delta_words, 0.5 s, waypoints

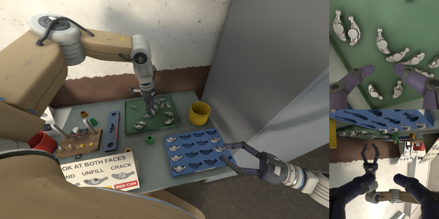R 215 400 170, -86 17 49, -49 0 -87, 27, tips 0 -22 146, 0 22 147. L -71 456 424, 4 100 2, 9 -2 100, 27, tips 0 22 146, 0 -22 147. Base. Head 25 47. Camera 1348, 0 73 68, 100 0 0

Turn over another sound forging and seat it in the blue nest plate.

R right 0 close 1t500500500i500499500 L left 25 down 16 tipnear 1 cw 2 tipleft 2 close 1t500500500i500499499 B500500500 E499500
